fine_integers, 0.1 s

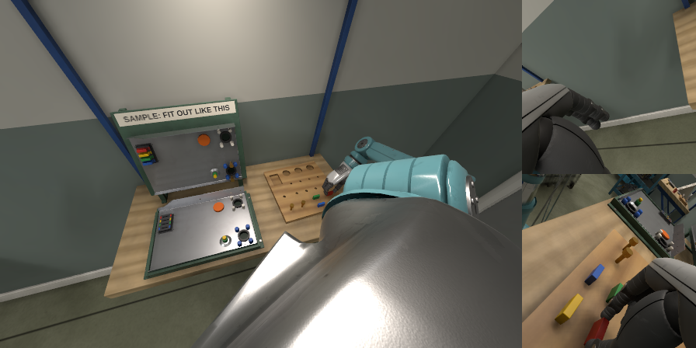R 155 -610 43, 0 0 -100, 52 85 0, 13, tips 15 27 124, 16 67 125, 6 44 73. L 362 302 255, 0 0 -100, -100 0 0, 96, tips 15 12 123, 21 -106 124, 4 -106 125. Base. Head -50 46. Camera 84 -62 633, 45 -53 -72, -76 -65 0
15478,-60953,4307,8524,30205,-23,1337,1520,2714,12415,1559,6710,12534,638,4392,7314,36173,30209,25474,22189,-22205,-17,9600,1516,1198,12310,2121,-10567,12424,411,-10620,12530,0,0,0,-8692,8036

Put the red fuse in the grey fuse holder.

15554,-60888,6008,8523,30207,-20,0,1612,3929,12111,1712,5570,12243,638,4392,7014,36180,30221,25456,22188,-22202,-18,9600,1515,1198,12310,2122,-10567,12424,411,-10620,12530,16,1,4,-8690,8037
